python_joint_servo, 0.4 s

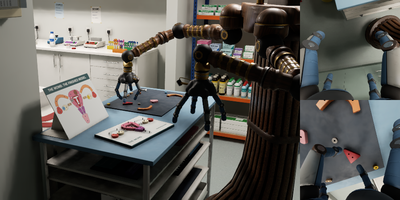R joints 66 90 -112 86 91 -68 36, 677 -539 59, 0 0 -100, 96 -27 0, 73, tips 0 -47 179, 146 0 158, 0 46 179, -146 0 157. L joints 86 78 -83 130 85 -103 132, 479 431 234, 0 0 -100, -2 -100 0, 195, tips 0 110 179, 110 0 179, 0 -110 179, -110 0 179. Torso joints 397. Base. Camera 964 1904 774, -17 -94 -29, -98 17 1
right.servo_j([1.145, 1.564, -1.953, 1.500, 1.590, -1.188, 0.627])
right.gripper.move(0.073)
right.move_thumb(0.000, -0.047, 0.179)
right.move_index(0.146, 0.000, 0.158)
right.move_middle(0.000, 0.046, 0.179)
right.move_ring(-0.146, 0.000, 0.157)
left.servo_j([1.500, 1.358, -1.442, 2.276, 1.485, -1.803, 2.306])
left.gripper.move(0.195)
left.move_thumb(0.000, 0.110, 0.179)
left.move_index(0.110, 0.000, 0.179)
left.move_middle(0.000, -0.110, 0.179)
left.move_ring(-0.110, 0.000, 0.179)
torso.move(0.397)
base.move(0.000, 0.000, 0.000)

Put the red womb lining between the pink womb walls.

right.servo_j([1.134, 1.518, -1.970, 1.467, 1.555, -1.167, 0.621])
right.gripper.move(0.074)
right.move_index(0.145, 0.000, 0.158)
right.move_middle(0.000, 0.047, 0.179)
right.move_ring(-0.146, 0.000, 0.158)
